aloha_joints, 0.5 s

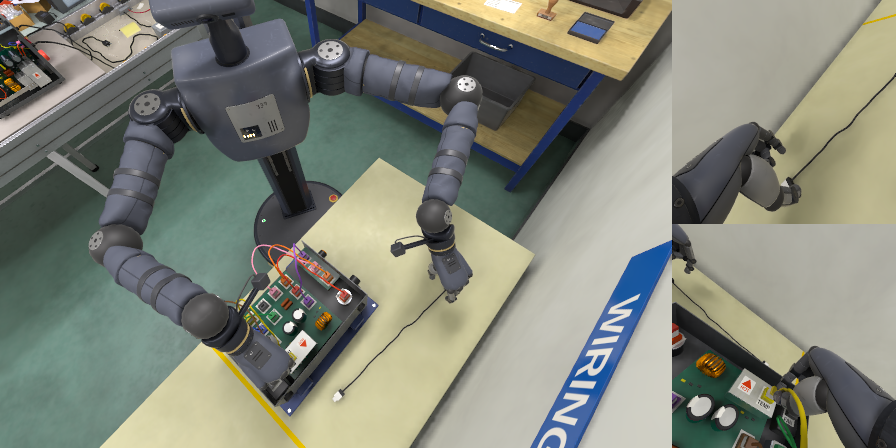R joints 82 27 -70 74 70 -64 14, 686 -87 158, 3 3 -100, 85 52 4, 0, tips 15 40 125, 16 55 126, 7 45 63, -10 43 56, -22 42 51. L joints 85 56 -95 95 52 -58 62, 637 314 66, 5 1 -100, -98 -17 -5, 32, tips 15 -14 124, 15 -79 125, 6 -43 74, -10 -40 66, -22 -39 60. Torso joints 650. Base. Camera 762 62 862, -44 6 -90, 30 95 -8
[1.490, 0.972, -1.662, 1.651, 0.901, -1.013, 1.079, 0.34, 0.015, -0.014, 0.124, 0.015, -0.079, 0.125, 0.006, -0.043, 0.074, -0.010, -0.040, 0.066, -0.022, -0.039, 0.060, 1.423, 0.475, -1.230, 1.297, 1.221, -1.125, 0.245, 0.00, 0.015, 0.040, 0.125, 0.016, 0.055, 0.126, 0.007, 0.045, 0.063, -0.010, 0.043, 0.056, -0.022, 0.042, 0.051, 0.650, 0.000, 0.000, 0.000]

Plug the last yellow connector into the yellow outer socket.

[1.453, 0.992, -1.704, 1.613, 0.807, -1.052, 1.288, 0.34, 0.015, -0.015, 0.124, 0.015, -0.079, 0.125, 0.006, -0.044, 0.074, -0.010, -0.040, 0.066, -0.021, -0.039, 0.060, 1.426, 0.476, -1.229, 1.299, 1.222, -1.127, 0.246, 0.00, 0.016, 0.052, 0.120, 0.018, 0.041, 0.121, 0.007, 0.045, 0.063, -0.010, 0.043, 0.056, -0.021, 0.041, 0.052, 0.649, 0.000, 0.000, 0.000]
